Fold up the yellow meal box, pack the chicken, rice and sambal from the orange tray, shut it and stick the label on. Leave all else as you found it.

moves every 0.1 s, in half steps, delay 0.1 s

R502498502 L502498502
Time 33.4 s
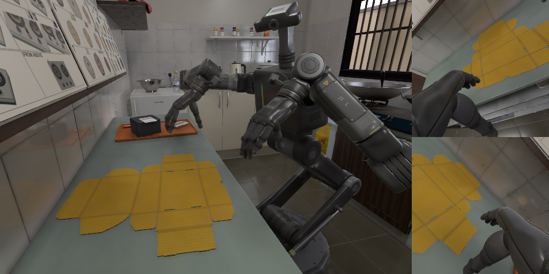C519 R481558450500600500408500461096t515488623i521606624m504606625r487607622l472604602e479523534 L538555390500600500592500540096t515512623i521394624m504394625r487393622l472396602e610557368

B499503499
B498511498
B495522496
B492534494
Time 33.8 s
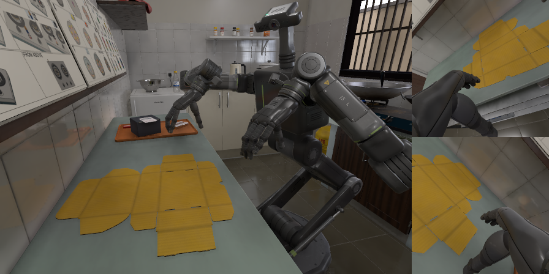C519 R481558449501600499408500461096t515488623i521606624m504606625r487607622l472604602e481523533 L538555389500600500592500540096t515512623i521394624m504394625r487393622l472396602e611558367

B490544492
B489552490
B488557489
B487560488
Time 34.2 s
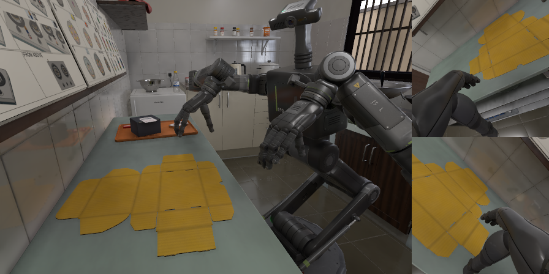C519 R492557435500600500407500463096t515488623i521606624m504606625r487607622l472604602e491523521 L548555374500600500593500538096t515512623i521394624m504394625r487393622l472396602e619557352

B487562488
B487561489
B487559489
B488554490
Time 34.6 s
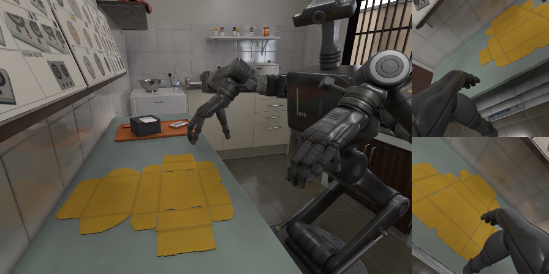C519 R505558417500600500406500466096t515488623i521606624m504606625r487607622l472604602e507523504 L558555354500600500594500535096t515512623i521394624m504394625r487393622l472396602e628558331

B490546491
L499496506 B492537493
B494526495
B497515497
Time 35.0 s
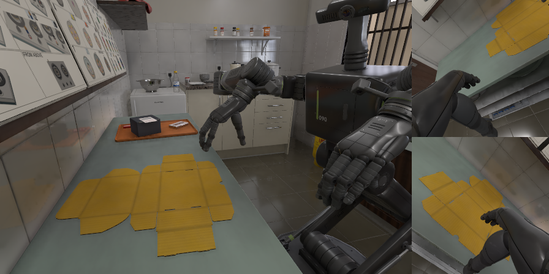C519 R514558404500600500405500469096t515488623i521606624m504606625r487607622l472604602e519523490 L566555340500600500595500532096t515512623i521394624m504394625r487393622l472396602e635557313

hold
hold
hold
hold
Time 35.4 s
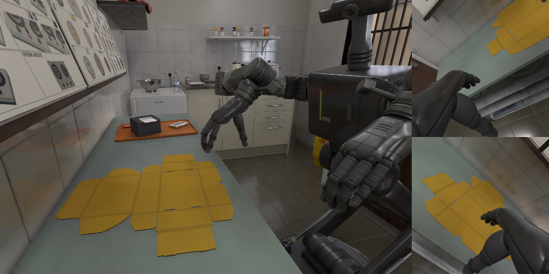C519 R514558403501600499405500469096t515488623i521606624m504606625r487607622l472604602e521523488 L566555339500600500595500532096t515512623i521394624m504394625r487393622l472396602e636557310

hold
hold
hold
hold
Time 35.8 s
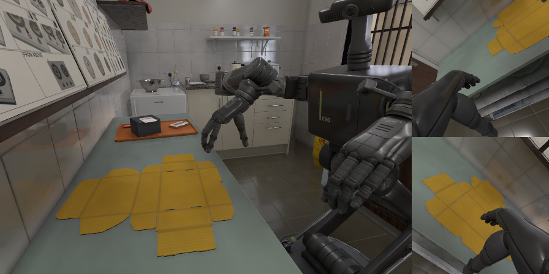C519 R515558402500600500405500469096t515488623i521606624m504606625r487607622l472604602e521523487 L566555338500600500595500532096t515512623i521394624m504394625r487393622l472396602e637558310

hold
Rt515509502i501506498m500502500
Rt545536498i502518491m500514497r499507498l499501499
Rt560566481i504527484m500523494r498516493l497504498
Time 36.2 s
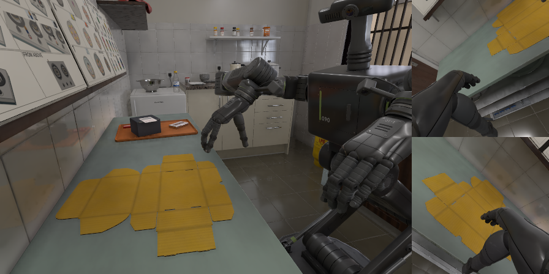C519 R515558403500600500405500469096t523492624i521608623m504607625r487607622l472604602e521523487 L566555339500600500595500532096t515512623i521394624m504394625r487393622l472396602e637557310

Rt543587461i505531477m500535485r496531482l493511492
Rt504584453i504520483m501530483r496525484l489519483
Rt480556467i502511489r497521484l491513487
Rt480526486m500510491r499509492
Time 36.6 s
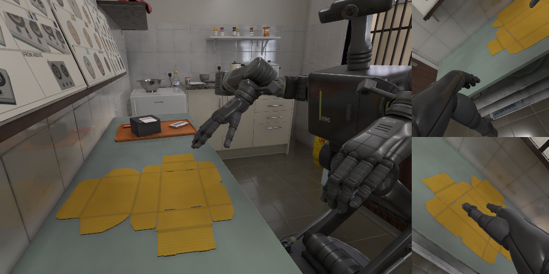C519 R515558403500600500405500469039t575587582i526638604m504645610r483637605l464617593e521523487 L566555339500600500595500532096t515512623i521394624m504394625r487393622l472396602e637557310

Rt489506499i501501499m500498502l498502497
Rt494495508i501490509m500455521r501478515l500496503
Rt490487515i503484513m501404504r504425517l505461515
Rt482481516i503480514m501398459r507397481l514426496
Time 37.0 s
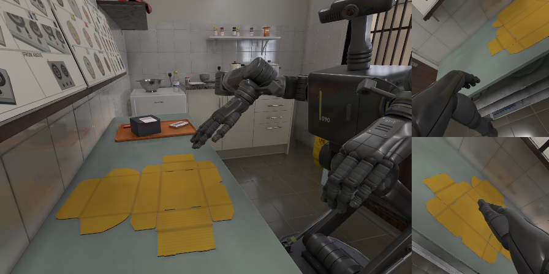C519 R515558403500600500405500469016t556599581i527633608m505625621r483632609l461615594e521523487 L566555339500600500595500532096t515512623i521394624m504394625r487393622l472396602e637557310

Rt479484511i502484509m500436439r506420445l516426463
Rt483489506l506457452
Rt491494501i500498500l505490467
Rt498497500i500500499m500500495l504501490
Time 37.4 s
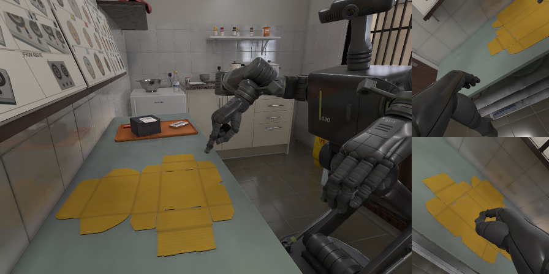C519 R515558403500600500405500469000t534581595i529611622m505540567r490537564l476536563e521523487 L566555339500600500595500532096t515512623i521394624m504394625r487393622l472396602e637557310

Rt500498500i500500499r500501496l502501495
R504498501t500499500i500500499l501501496
R506502499499498496500t500499500i500503498l500501497
R513508498498498491500i500504498
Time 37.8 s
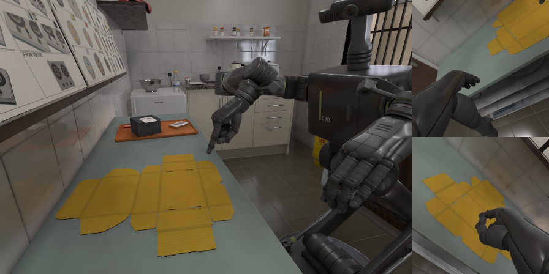C519 R515558402501600500405500469000t533578595i528606624m505540564r490538559l478537555e521523487 L566555339500600500595500532096t515512623i521394624m504394625r487393622l472396602e637557310

R519514498495498487500e499504506
R526518495493496482500e498504508
R534520493491494476500e500506510
R543522490490494469500i501504498e500510510
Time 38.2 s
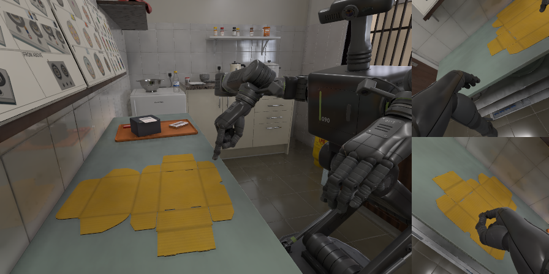C519 R520561401512599496406510466000t533578594i528606624m505540564r490538559l478538555e521524488 L566555339500600500595500532096t515512623i521394624m504394625r487393622l472396602e637558310

R549522490487494465500e500512512
R556524487486496460500e499516514
R564518487483498456500e499516516
R570510486480500449500e500516518
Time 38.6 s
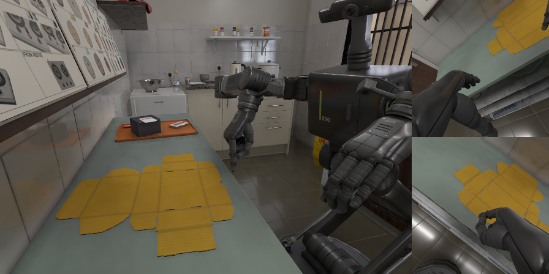C519 R531566398537592488413530461000t533578594i528606624m505540564r490538559l478538555e521526490 L566555339500600500595500532096t515512623i521394624m504394625r487393622l472396602e637557310

R575504485479502443500e500520520
R575492483478506438500e500520520
R573482482477510432500e501524525
R567468481476514428500e501524525
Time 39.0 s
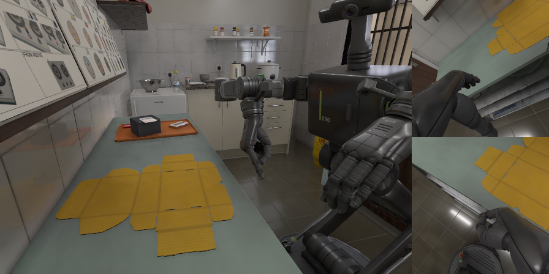C519 R548565393570567474430557457000t533578594i528606624m505540564r490538559l478538555e521530494 L566555339500600500595500532096t515512623i521394624m504394625r487393622l472396602e637558310

R557454481477520424500e503524527
R545444481478526420500e504526529
R525432479477532416500e506526530
R501428478479536414500e506528530
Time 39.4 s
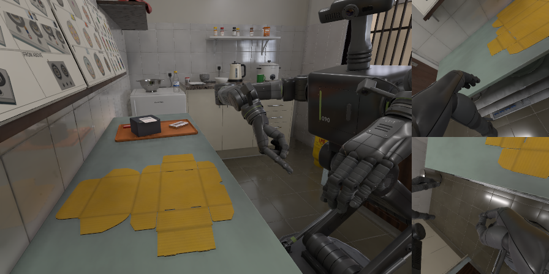C519 R559554388588516454461580454000t533578594i528606624m505540564r490538559l478538555e521534499 L566555339500600500595500532096t515512623i521394624m504394625r487393622l472396602e637557310

R474428476484542411500e507528528
R446430477486548409500e507526528
R415434478486554407500e507522526
R385438483488558408500e506520522
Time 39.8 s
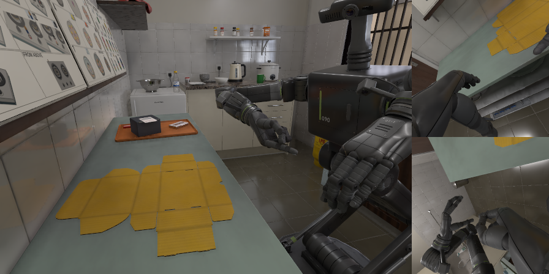C519 R551537382561461431500587450000t533578594i528606624m505540564r490538559l478538555e523539505 L566555339500600500595500532096t515512623i521394624m504394625r487393622l472396602e637557310

R358444487490560408500e505514515
R340454496492562409500e504512509
R327470505492564409500e503508505
R324488521493564407500e502506502
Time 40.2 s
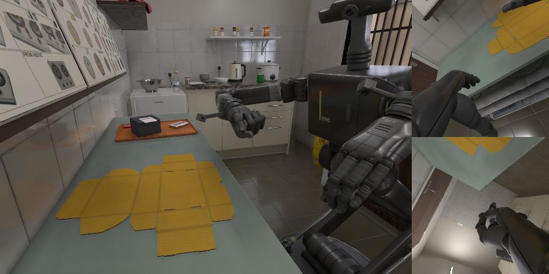C519 R518526379493437423529573438000t533578594i528606624m505540564r490538559l478538555e523542508 L566555339500600500595500532096t515512623i521394624m504394625r487393622l472396602e637558310

R332514535495562407500
R347538548499560408500e502504502
R367558559501558408500e502504500
R389572565501554408500e500504500
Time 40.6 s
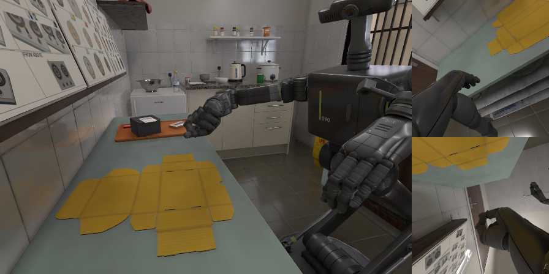C519 R482532387427463442538548421000t533578594i528606624m505540564r490538559l478538555e524542509 L566555339500600500595500532096t515512623i521394624m504394625r487393622l472396602e637558310

R413580568502550411500e500504500
R435582570504548411500e500502498
R457576569502544413500e501500496
R478568565501542414500e499500496
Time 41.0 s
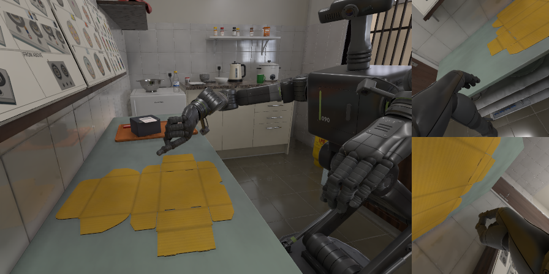C519 R464552402406521473532526409000t533578594i528606624m505540564r490538559l478538555e524543509 L566555339500600500595500532096t515512623i521394624m504394625r487393622l472396602e637557310

R496554560498536418500e497500495
R510542553498532420500e497500493
R521530545497528424500e499498494
R533518537496522428500e499498494
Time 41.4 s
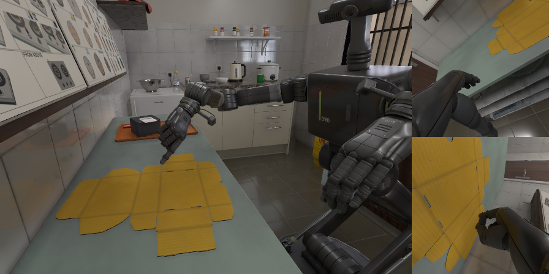C519 R465565414429570494518510402000t533578594i528606624m505540564r490538559l478538555e524543509 L566555339500600500595500532096t515512623i521394624m504394625r487393622l472396602e637558310

R542508533496516432500e499498494
R545500528496512438500e499500494
R546492524496508442500
R547488520497504446500
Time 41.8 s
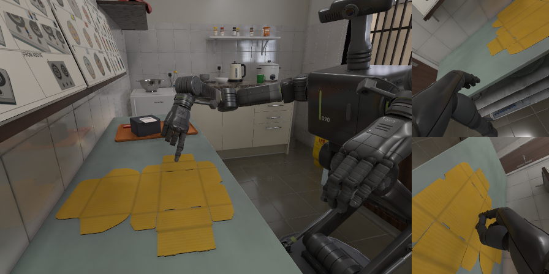C519 R475567421469595498510501400000t533578594i528606624m505540564r490538559l478538555e524543508 L566555339500600500595500532096t515512623i521394624m504394625r487393622l472396602e637557310

R543482517497502454500
R538478516496500460500
R534478515495500464500
R530480514496498471500
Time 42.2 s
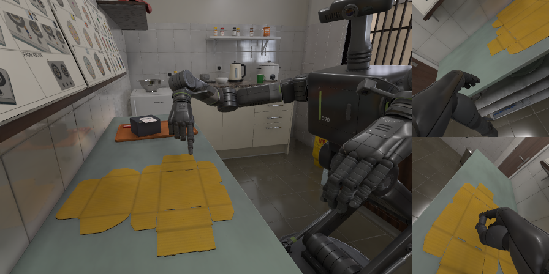C519 R484564424500600495508495400000t533578594i528606624m505540564r490538559l478538555e524543507 L566555339500600500595500532096t515512623i521394624m504394625r487393622l472396602e637557310

R524482511499498477500
R518484510500498482500
R513488507498498487500
R507492506
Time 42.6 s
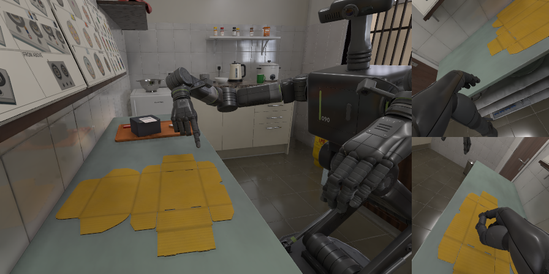C519 R490561426516598494508492401000t533578594i528606624m505540564r490538559l478538555e523543507 L566555339500600500595500532096t515512623i521394624m504394625r487393622l472396602e637557310

R504496503498500498500
hold
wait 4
R503496505
hold
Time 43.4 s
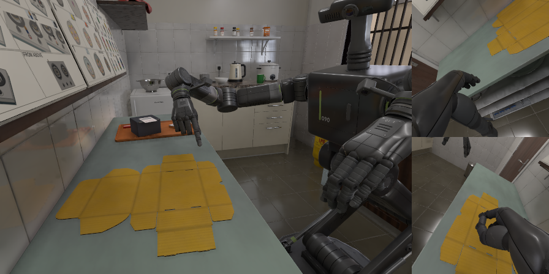C519 R490560426518598493508491401000t533578594i528606624m505540564r490538559l478538555e524543507 L566555339500600500595500532096t515512623i521394624m504394625r487393622l472396602e637557310

hold
hold
R477518501500494498500 L474500517498514502500e487486495
R453538502501488496500 L446504534495528503500e471474492
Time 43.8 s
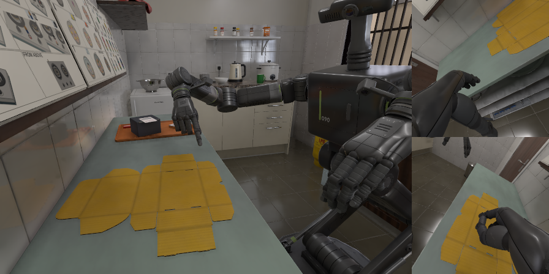C519 R490560426518598493509491401000t533578594i528606624m505540564r490538559l478538555e524543508 L566555339500600500595500532096t515512623i521394624m504394625r487393622l472396602e637557310

R443548500501484494500 L426508544493536503500e450482496
R451540502503486496500 L423508545493536505500
R473522503502492498500 L423506547493538505500
L425506548493538505500
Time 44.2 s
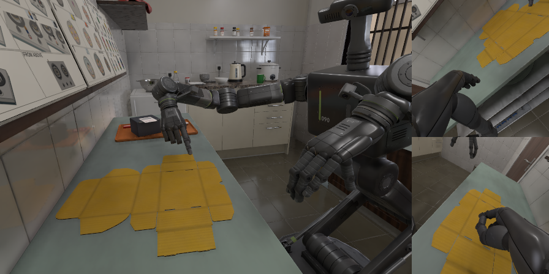C519 R480569426522597495518491402000t533578594i528606624m505540564r490538559l478538555e522541496 L553557346498600496599502510096t515512623i521394624m504394625r487393622l472396602e627555310

L425506548493538505500
L425506548493538507500
L423508547493540507500
L423508547493538505500
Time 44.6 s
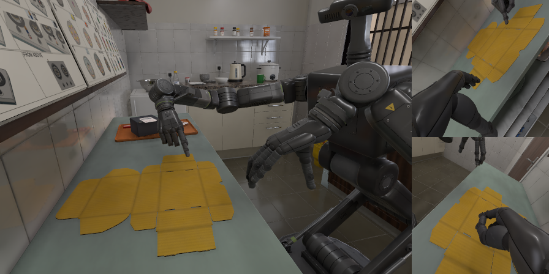C519 R479570427522597496519492402000t533578594i528606624m505540564r490538559l478538555e522541495 L537559355494600492598504482096t515512623i521394624m504394625r487393622l472396602e612559315

R502498500 L423508545495538505500
L423506545495538505500
L425508546493538505500
L425508546493538507500
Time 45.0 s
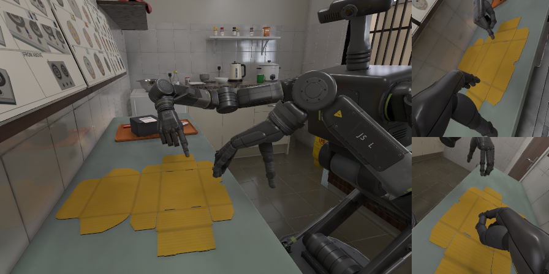C519 R479570426522597496518492402000t533578594i528606624m505540564r490538559l478538555e522541495 L520561365489599490590505456096t515512623i521394624m504394625r487393622l472396602e598560322

L425508546493538507500
L426506544493538505500
L423506545495538505500
L426508544495538505500
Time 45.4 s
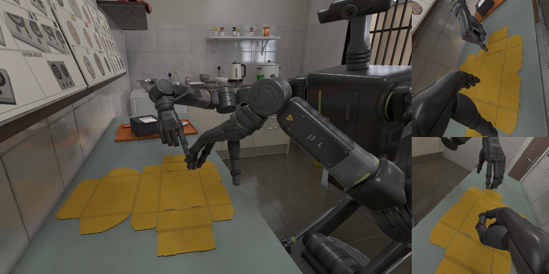C519 R479570426522597496518492402000t533578594i528606624m505540564r490538559l478538555e522541495 L504563374484598488574504432096t515512623i521394624m504394625r487393622l472396602e585557331

L428510542493538507500
L431516537493536507500
L444530525495524503500
L456544513500512502500
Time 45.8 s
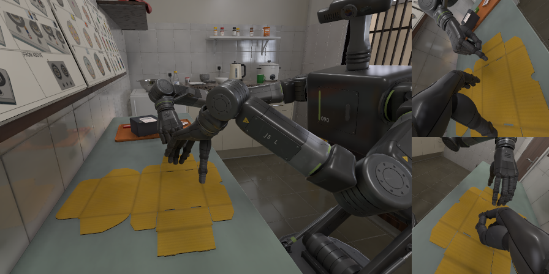C519 R479570427522597496518492402000t533578594i528606624m505540564r490538559l478538555e522541495 L488565383478597489553502415096t515512623i521394624m504394625r487393622l472396602e574553342

L469550502
L478548496
L491530496
hold
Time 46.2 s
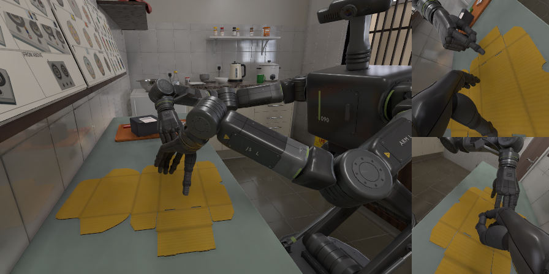C519 R479570427522597496518492402000t533578594i528606624m505540564r490538559l478538555e522541495 L480575384477597490548502412096t515512623i521394624m504394625r487393622l472396602e571554348

L502498500
hold
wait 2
L504496501
R504498499 L504494501
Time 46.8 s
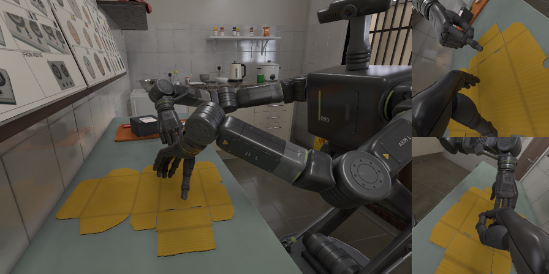C519 R479570427522597496518492402000t533578594i528606624m505540564r490538559l478538555e522541495 L480577384476597490548502412096t515512623i521394624m504394625r487393622l472396602e571555348

hold
R502498498
hold
hold
